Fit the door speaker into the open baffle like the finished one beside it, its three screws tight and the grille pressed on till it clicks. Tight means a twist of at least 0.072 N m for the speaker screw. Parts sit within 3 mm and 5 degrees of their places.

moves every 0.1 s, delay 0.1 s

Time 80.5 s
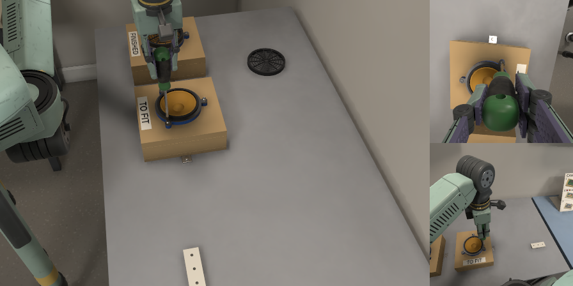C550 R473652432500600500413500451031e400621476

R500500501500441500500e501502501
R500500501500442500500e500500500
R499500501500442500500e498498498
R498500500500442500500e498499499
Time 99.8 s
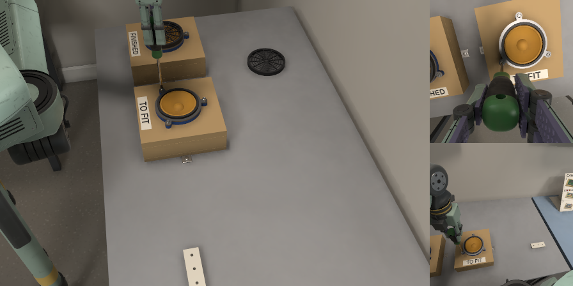C550 R467653459500600500469500405031e389631480

R501502499500559500500e500500500
R501502499500560500500e501500500
R501502499500560500500e501502501
R500502499500559500500e500500500
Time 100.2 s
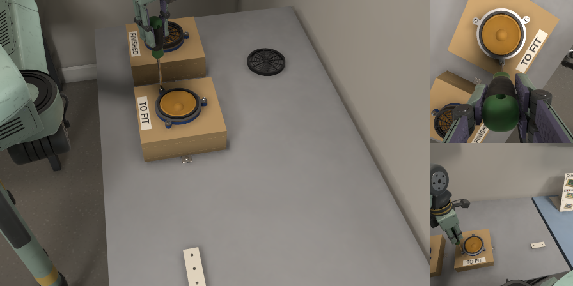C550 R468653459500600500411500455031e389631480

R500502500500558500500e500500500
R500502500500560500500e499500499
R500502500500559500500e500501500
R500502499500559500500e499499499
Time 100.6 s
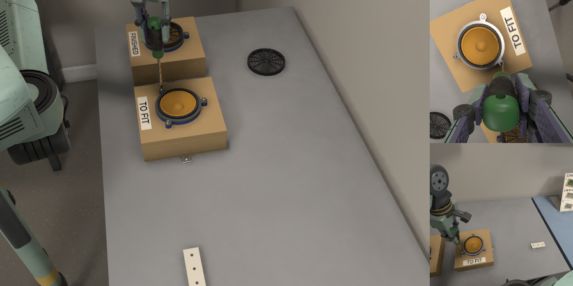C550 R467653458500600500413500550031e389632480

R500502499500559500500e499499500
R499502500500555500500e501503502
R500502500500536500500
Re500502501
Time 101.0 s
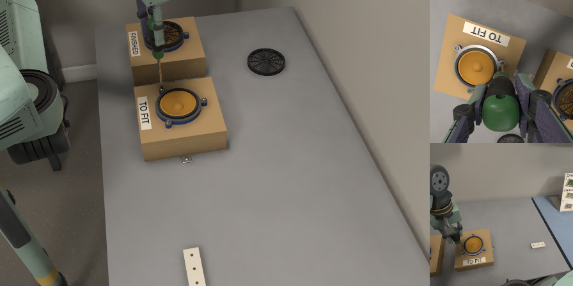C550 R467653458500600500458500591031e390632481

hold
hold
R500498500500497500500
R500495500500490500500
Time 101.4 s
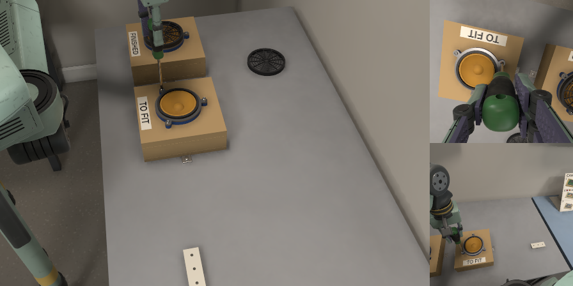C550 R467653458500600500458500591031e389631480

R500495500500470500500
R500498500500452500500e491486489
R501499500500443500500e496494495
R502500501500443499500e500500500
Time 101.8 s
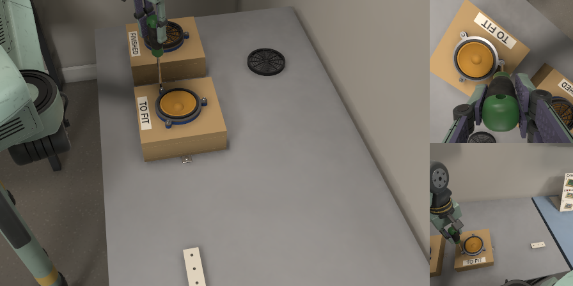C550 R468651458500600500408500539031e386626476

R501500501500443500500e500500500
R500500500500443500500e500501501
R500500501500442500500e500500500
R500500501500442500500e499499499
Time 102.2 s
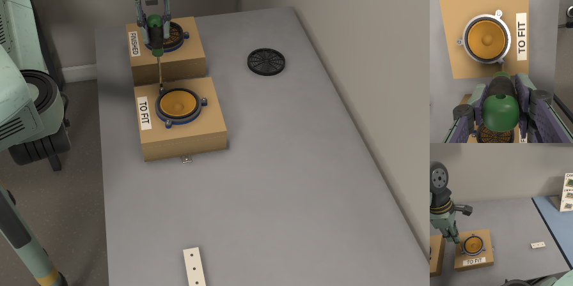C550 R468651459500600500406500465031e387626476

R500500501500442500500e500501500
R500500501500443500500e499500500
R500500501500442500500e500501501
R499500501500442500500e499501501
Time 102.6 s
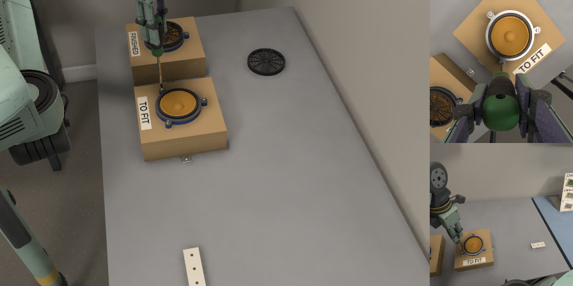C550 R468652459500600500466500406031e386626476

R499500500500441500500e499501500
R499499500500441500500e499501500
R499499500500443500500e500501500
R499500500500442500500e499500500
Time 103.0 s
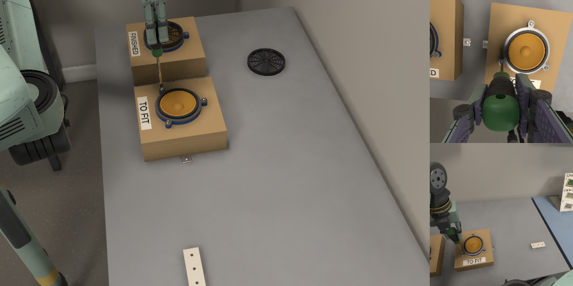C550 R467651459500600500560500420031e386627476

R499501500500442500500e499501501
R499500500500442500500e500501501
R499500499500442500500e499499499
R499500499500443500500e500500499
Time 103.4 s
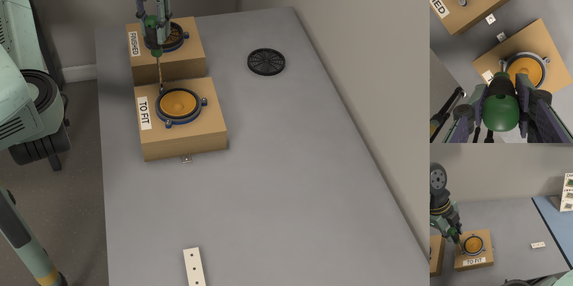C550 R467652459500600500599500485031e386627476

R499500499500443500500e500500500
R500500499500447500500e501502502
R500503499500466500500
R500505500499492500500
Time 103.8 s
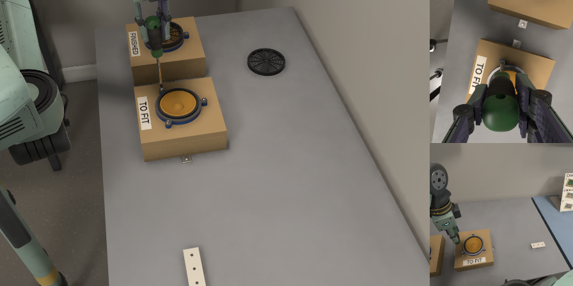C550 R467652459500600501585500553031e385627476

R500503501499522500500
R501502501500547500500e509515511
R501502501500557500500e506508506
R500502500500558500500e500502501
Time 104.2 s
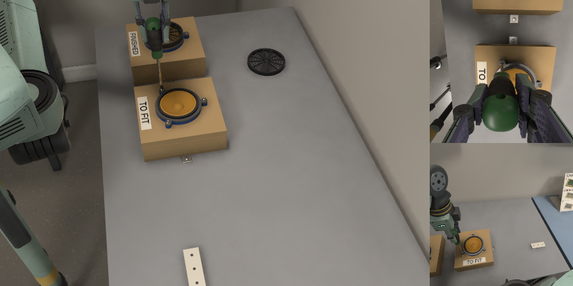C550 R467653459500600500600500500031e388631479

R501502500500558500500e500500500
R501502500500559500500e500500500
R501502501500561500500e500501501
R501502500500560500500e501503502
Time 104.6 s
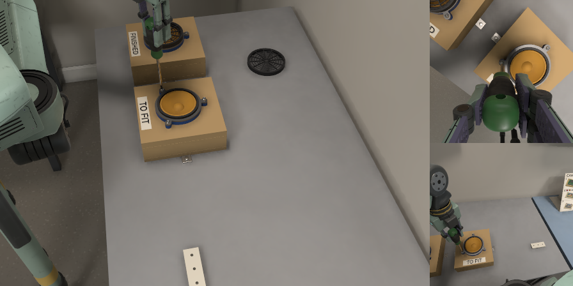C550 R467653459500600501564500423031e388631479

R501502500500560500500e501501500
R501502500500559501500e501500500
R501502500499559500500e500499499
R501502500500559500500e500500500
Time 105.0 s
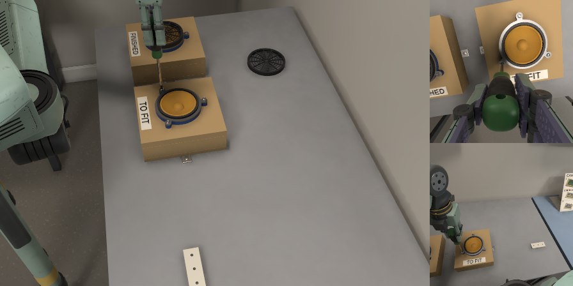C550 R467653459500600500480500402031e388631480

R501502499500559500500e502502502
R501502499500560501500e501499500
R501502500500560500500e500500500
R500502500500560500500e499500499
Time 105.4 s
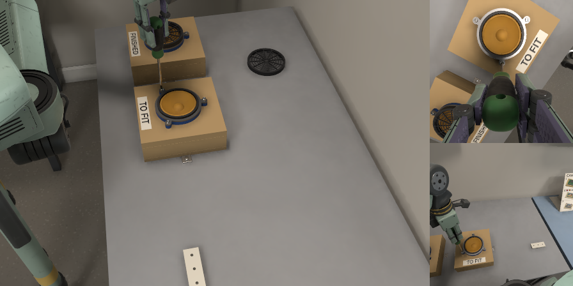C550 R467653459500600500407500464031e389631480

R500502499500559500500e500501500
R500502499500559500500e499499499
R500502499500559500500e500500500
R500502500500560500500e501503502
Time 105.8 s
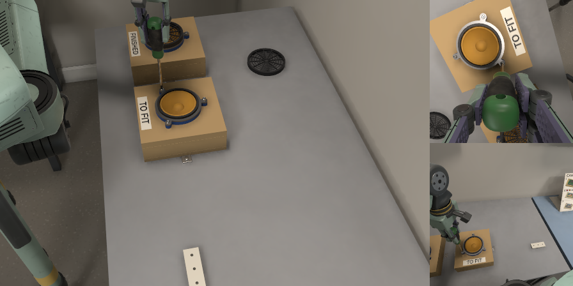C550 R467653458500600500408500539031e389631480

R500502500500560500500e500501501
R500502500500556500500e501503502
R500502500500535500500
R500502500
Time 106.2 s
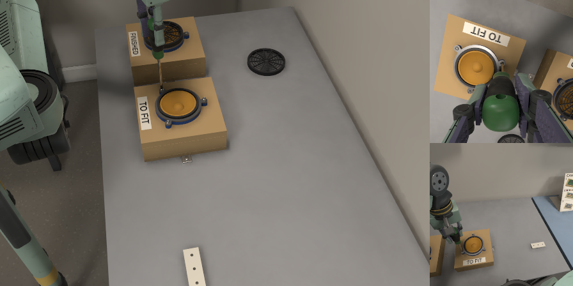C550 R467653458500600500460500592031e390633481

hold
hold
R500498500500496500500
R500495500500489500500
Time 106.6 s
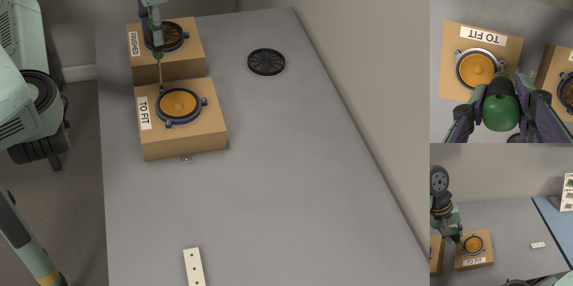C550 R467653458500600500458500591031e390633481

R500495500500471500500
R500498500500453500500e489481486
R501499500500444500500e494490492
R501500500500442500500e499497498
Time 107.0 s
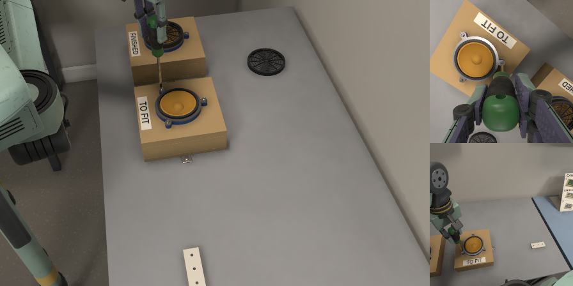C550 R467651458500600500413500549031e386626476

R501500501500442500500e501501501
R501500501500443500500e500501501
R500500501500442500500e499499499
R500500501500443500500e500500500
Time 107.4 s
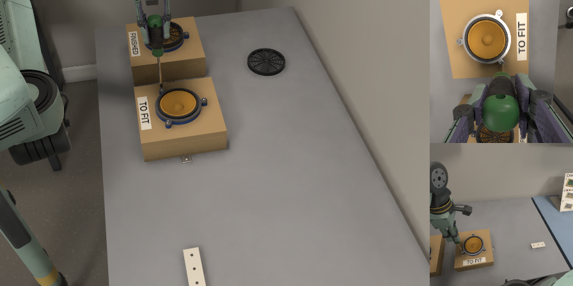C550 R468652459500600500406500466031e386626476

R500500500500441500500e500501501
R500500501500441500500e499500500
R499500501500441500500e499501500
R499500501500442500500e499501500
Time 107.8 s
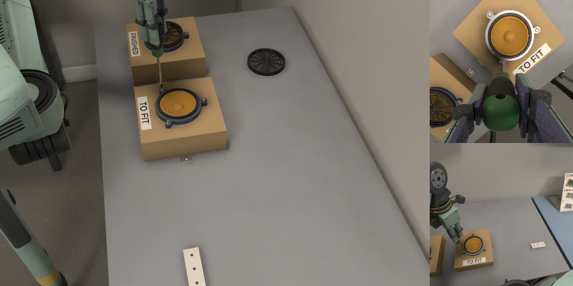C550 R468652459500600500467500406031e386626476

R499500500500442500500e500501501
R499500500500442500500e500500500
R499500500500443500500e500500500
R499500500500443500500e500500500
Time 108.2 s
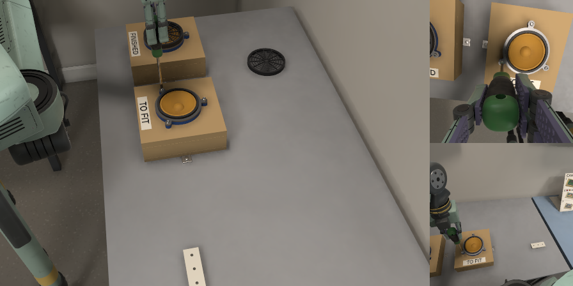C550 R467652459500600500552500414031e386627476

R499500500500443500500e500501500
R499500500500442500500e500501500
R499500500500442500500e501501500
R500500499500443501500e501499500
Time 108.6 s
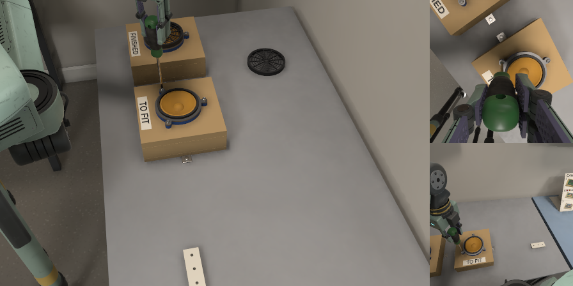C550 R467652459500600500600500496031e385627476

R500500499500443500500e500498499
R500500499500447500500e499499500
R499502499500466500500e499501500
R500505500500491500500
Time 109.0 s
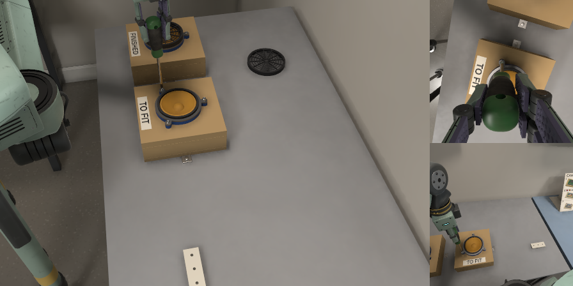C550 R467652459500600500584500554031e385627476

R500504500500523500500
R501502501500547500500e510517513
R501502501499556500500e505508506
R501502501499560500500e500503502
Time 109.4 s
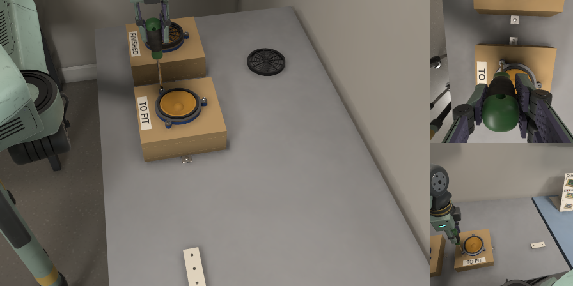C550 R467653459500600500599500490031e388631480

R501502500500560500500e499501500
R501502500500560500500e500501500
R501502500499560500500e499500500
R501502500499559500500e499500500
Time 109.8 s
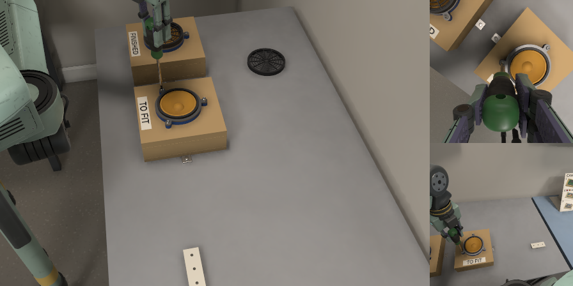C550 R467653459500600500555500417031e388631480

R501502500499560500500e500500500
R501502500500560501500e501501501
R501502499500560501500e502502502
R500502499500560500500e501501500
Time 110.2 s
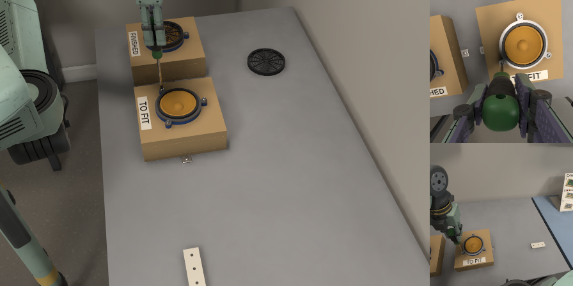C550 R467653459500600500481501402031e389631480

R500502500500561501500e500500500
R501502500500559501500e500498499
R501502500500560501500e501499500
R500502499500559501500e501501501
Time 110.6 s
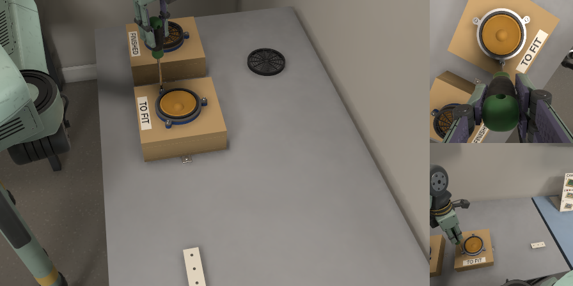C550 R468653459500600500411500454031e389631480

R500502499500559500500e500500500
R500502499500559500500e500500500
R500502500500560500500e499499499
R500502500500560500500e500500500
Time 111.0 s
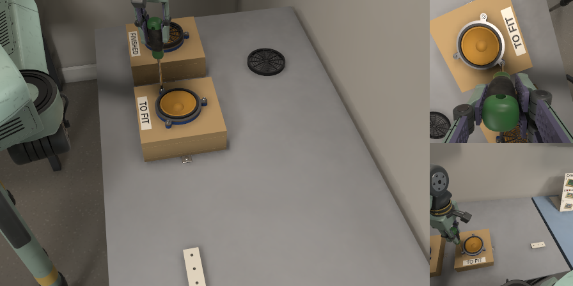C550 R467653458500600500408500539031e389631480

R500502500500560500500e499499499
R500502500501555500500e500502501
R500502500500535500500e500502501
R500502500500513500500
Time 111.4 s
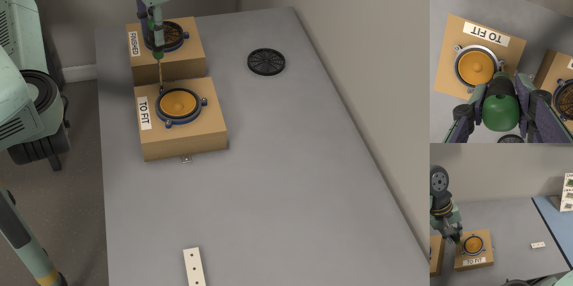C550 R467653458500600500458500591031e389632480

hold
hold
R500498500500496500500
R500495500500489500500
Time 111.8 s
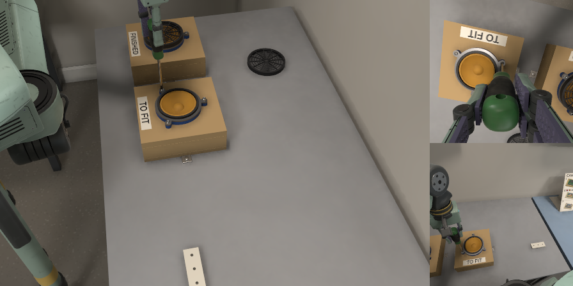C550 R467653458500600500456500590031e388631479

R501495499500471500500
R501498499500452500500e494486490
R501499500500444500500e498497498
R501500501500443500500e500500500
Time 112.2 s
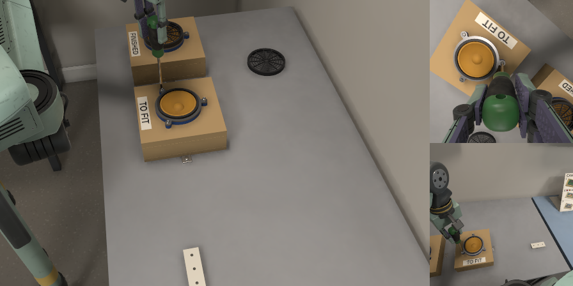C550 R467652458500600500413500549031e386626476

R500500501500443500500e500500500
R500500501500442500500e500500500
R500500501500443500500e500499499
R500500501500442500500e501501501
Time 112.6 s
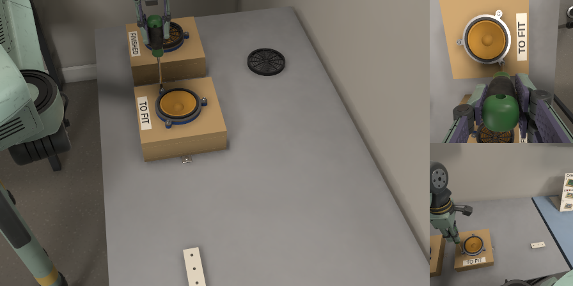C550 R468652459500600500410500455031e386626476

R500500501500443500500e500501501
R500500501500441500500e500501501
R500500501500441500500e500500500
R499500501500442500500e500501500
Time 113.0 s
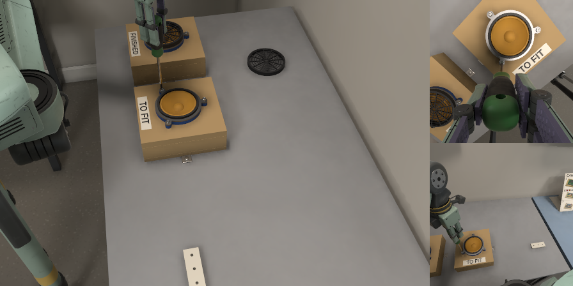C550 R468652459500600500478500402031e386626476

R499500501500442500500e499501500
R499500500500443500500e500501501
R499500500500443500500e500501500
R499500500500443500500e498499498
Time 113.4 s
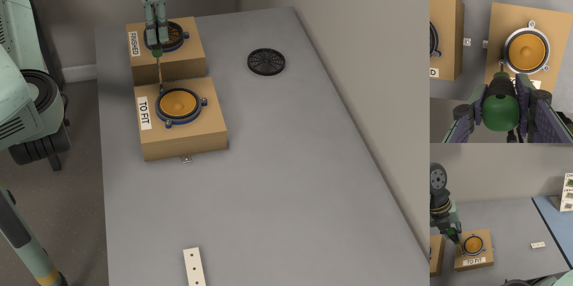C550 R467652459500600500550500414031e386627476

R499500500500441500500e499500500
R499499499500442500500e500500500
R499500499500443500500e500501501
R499500499500442500500e500500500
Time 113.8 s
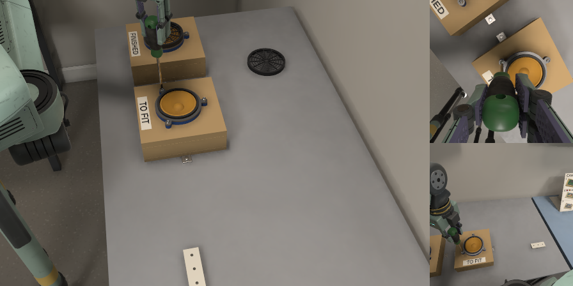C550 R467652459500600500599500484031e385627476

R500500499500441500500e501501501
R500501499500445500500e501502501
R500503500499466500500e500503502
R500505500499492500500
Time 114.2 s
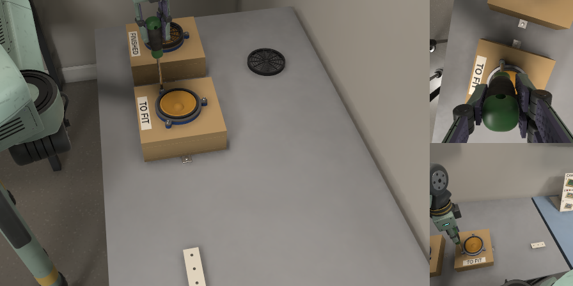C550 R467653459500600500584500554031e386627477

R500503500500523500500e505509507
R501502500500547500500e508514510
R501502501500556500500e505508505
R500502501499559500500e501504502
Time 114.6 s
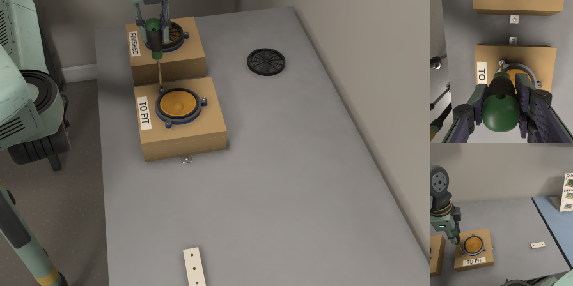C550 R467653459500600500600500500031e388631479

R501502500499559500500e499500500
R501502500500559500500e500501501
R501502500500559500500e499500500
R501502500499561500500e500501500
